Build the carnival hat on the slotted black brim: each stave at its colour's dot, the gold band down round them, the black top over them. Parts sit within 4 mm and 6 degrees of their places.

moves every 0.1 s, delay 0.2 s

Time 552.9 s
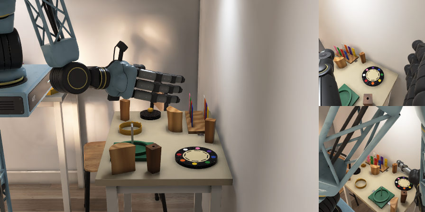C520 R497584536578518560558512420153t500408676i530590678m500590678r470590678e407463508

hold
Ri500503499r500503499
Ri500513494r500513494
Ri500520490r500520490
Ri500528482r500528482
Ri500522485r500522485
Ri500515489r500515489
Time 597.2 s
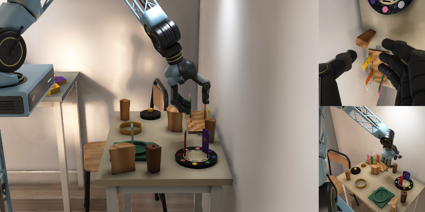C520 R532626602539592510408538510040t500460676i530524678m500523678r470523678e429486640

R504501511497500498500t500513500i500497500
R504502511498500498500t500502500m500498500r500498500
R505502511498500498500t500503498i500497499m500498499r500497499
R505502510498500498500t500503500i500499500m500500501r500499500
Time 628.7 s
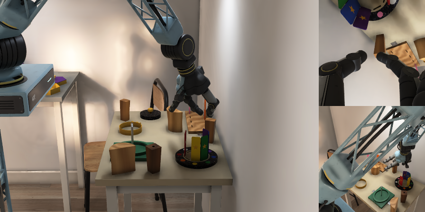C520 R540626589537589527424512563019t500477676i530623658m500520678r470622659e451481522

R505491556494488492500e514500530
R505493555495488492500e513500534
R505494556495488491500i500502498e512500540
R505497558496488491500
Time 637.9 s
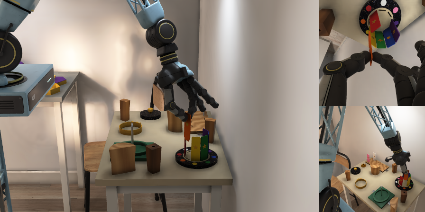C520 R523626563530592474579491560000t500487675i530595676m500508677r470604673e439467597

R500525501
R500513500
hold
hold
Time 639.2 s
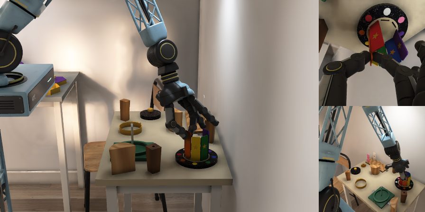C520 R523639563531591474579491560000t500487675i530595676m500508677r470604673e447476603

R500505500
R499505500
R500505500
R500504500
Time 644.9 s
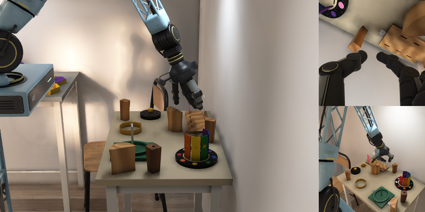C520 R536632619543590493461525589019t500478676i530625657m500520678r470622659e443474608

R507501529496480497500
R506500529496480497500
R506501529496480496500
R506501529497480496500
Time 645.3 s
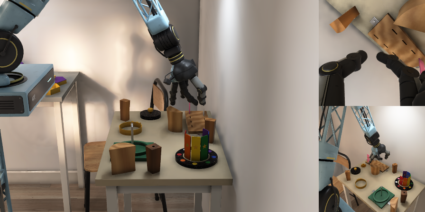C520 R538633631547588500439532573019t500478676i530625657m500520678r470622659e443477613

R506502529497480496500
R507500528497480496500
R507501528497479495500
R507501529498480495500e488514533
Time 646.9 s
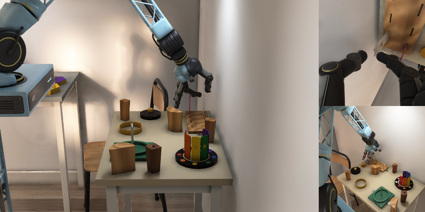C520 R546634663550581529414550508019t500478676i530625657m500520678r470622659e437489637

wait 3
R502505501
R503511503500499500500
R502515503
R501514501t500502500m500499500r500503497
R499511499t500505500m500496500
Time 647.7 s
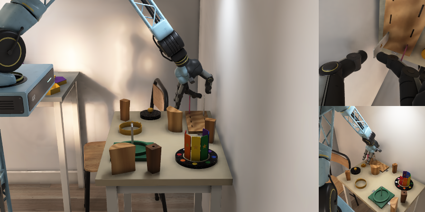C520 R546637664550581530414550508019t500478676i530625657m500520678r470622659e438492638

R500509499t500505500
R499506500t500505500m500496500
R498502500t500505500m500496500
Rt500505500m500496500
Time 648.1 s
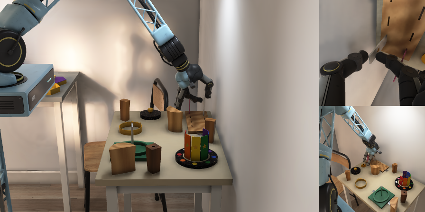C520 R546641664550581530414550508012t500482676i530625657m500517678r470621660e439495641

Rt500505500m500496500
R500500500t500505500m500499500
Rt500503498i500499501m500495498r500503497
Rt500506496i500494505m500489495r500499500
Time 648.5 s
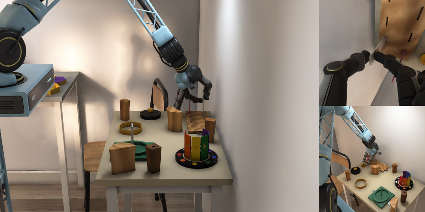C520 R546642664550581530414550507005t500486676i530625657m500514678r470621660e439495641

Rt500509495i500493506m500483493r500495504
Ri500492506m500485494r500493505
Ri500492506r500494504
Ri500492506r500496502
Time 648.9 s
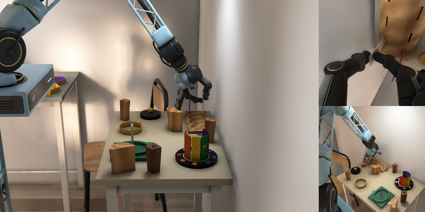C520 R546642664550581530414550507002t500488675i530619661m500512677r470615665e439495641

R500498500i500492505
R498495500i500492505r500502498
R495491500i500492505
R491489501i500492505
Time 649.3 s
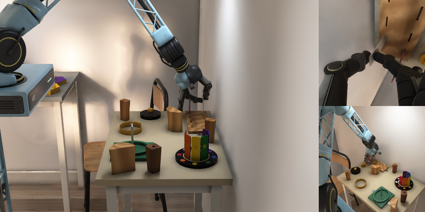C520 R546641664550581530414550507001t500488675i530610668m500512677r470604673e439494641

R489487500i500492505r500505497e487489500
R490485499500501500500t500508497i500491504
R492483491500504503500
R494480481500508505500
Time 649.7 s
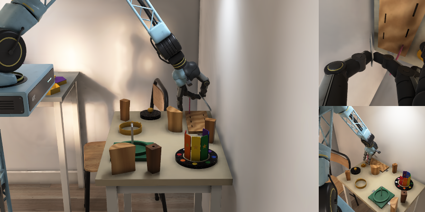C520 R542637664550581530414550508000t500489675i530600674m500510677r470604673e434490640

R495479470501510507500e510469451
R494481466501510507500e506474459
R494485465501509507500e497482478
R493487460502510508500e487490498
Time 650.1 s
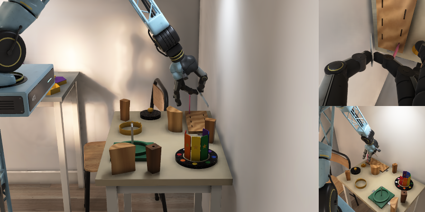C520 R539629656548584525412544517000t500489675i530595676m500510677r470607671e436479624

R491488453502513509500e485492504
R491487447503514510500e488492500
R491488445503515510500
R491489445504514510500
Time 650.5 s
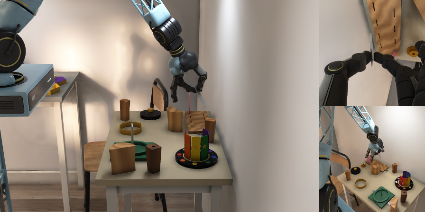C520 R536623639542588521412534532000t500489675i530595676m500510677r470607671e431474623

R490490446504514509500
R491490444504514509500
R491491444505515509500
R491492445505515509500
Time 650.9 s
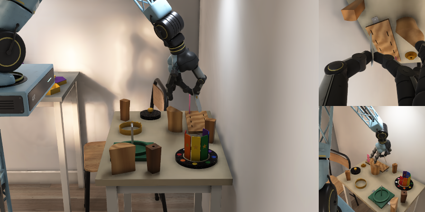C520 R532619617534592519416521551000t500489675i530595676m500510677r470607671e430470617

R491492445506514508500e508497484
R491492446506514508500e509501491
R491493447506514507500e511509503
R492495455505512506500e513514511
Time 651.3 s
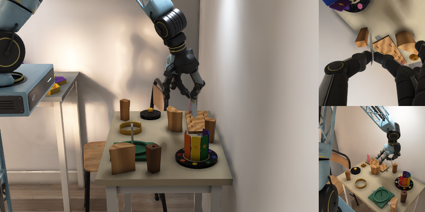C520 R528616594527594520427506568000t500489675i530595676m500510677r470607671e433469610

R494497464504509505500e513515512
R497497477503506503500e510511508
hold
hold
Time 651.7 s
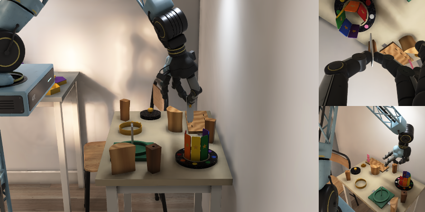C520 R524614577523594523438496578000t500489675i530595676m500510677r470607671e438474614

hold
hold
hold
hold
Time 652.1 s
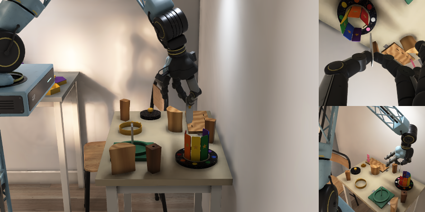C520 R524613576523594524439495579000t500489675i530595676m500510677r470607671e438474614

R499501500
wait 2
R500501499
R499510498500499501500
R499520496i500499501m500487494
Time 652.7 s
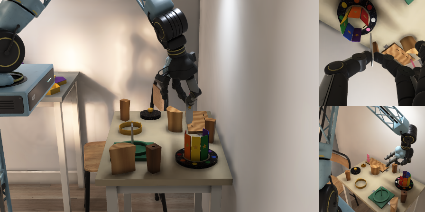C520 R524614576523594524439495579000t500489675i530595676m500510677r470607671e438474614

R499531496
R500536497e524520501
R500539498e525523502
R501537498e523523502
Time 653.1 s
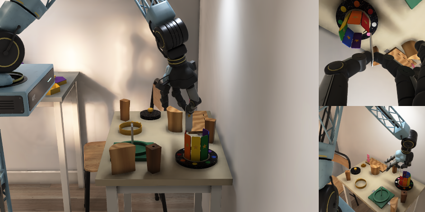C520 R524625575522595524438494579000t500489675i530594676m500510677r470607671e446480614

R500529499e518518500
R500520499e513512500
R500510499e507507500
hold
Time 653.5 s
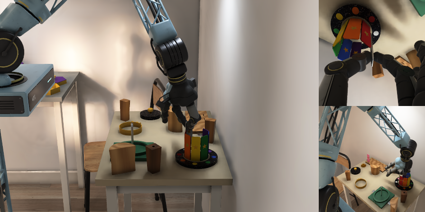C520 R524637574522595524438494579000t500489675i530594677m500510677r470607671e453487615

hold
hold
hold
R500501500
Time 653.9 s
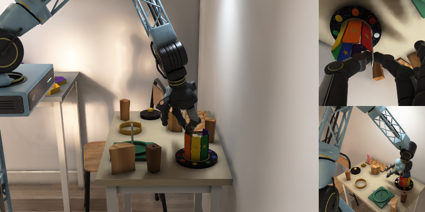C520 R524638574522595524438494579000t500489675i530594677m500510677r470607671e454488615

R501501500
R502502499
R501503499
R500504500
R500504500
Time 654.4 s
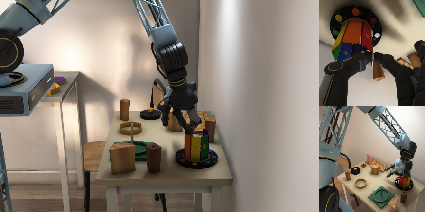C520 R525639574522595524438494579000t500489675i530594677m500510677r470607671e455489615

R500505500
R500505499
R500505500
R500505500
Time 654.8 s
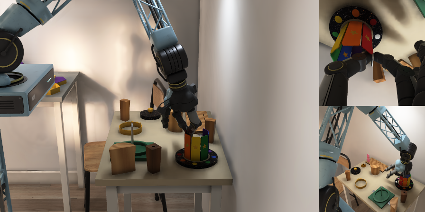C520 R525641574522595524438494579000t500489675i530594677m500510677r470607671e456490614

R500505500
R500504499
R500500500
hold
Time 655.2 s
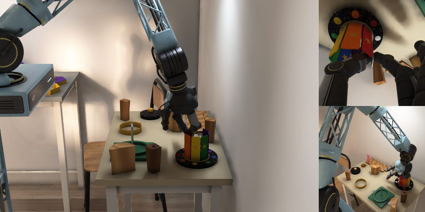C520 R525642574522595524438494579000t500489675i530594677m500510677r470607671e457491614

hold
hold
hold
hold
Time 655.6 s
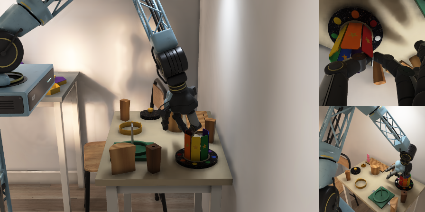C520 R525642574522595524438494579000t500489675i530594677m500510677r470607671e457491614

R500499500t500506497m500489495
Rt500503499m500495498
Rt500499500m500501500
hold
Rt500499500
R500499500t500499500m500500499
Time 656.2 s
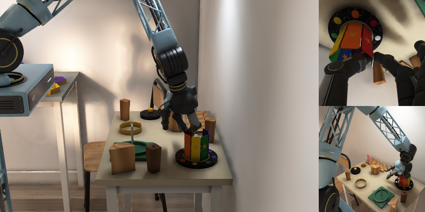C520 R525642574522595524438494579000t500488675i530594677m500512677r470607671e457491614

R500496500t500498500m500502500
R500491500t500495500m500504500
R500482500
R500476499t500495500i500514493r500508494
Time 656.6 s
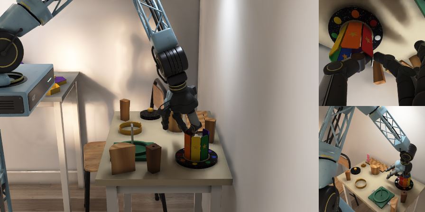C520 R525641574522595524438494579003t500487675i530594677m500513677r470607671e456490614

R500482499i500520489m500502501r500511492
R499493500t500497501i500520488m500502501r500509493
R500500500i500516489
Ri500512491r500506495
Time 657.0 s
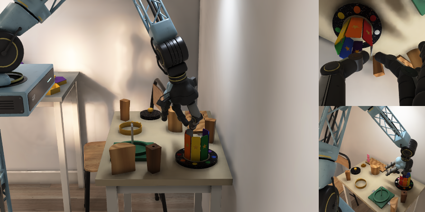C520 R525634574522595524438495579012t500482675i530609669m500516677r470613667e452485613

Ri500508493r500508493
Ri500505496r500507494
R500500502t500498500m500502500
R500497508501497500500i500505496m500503500
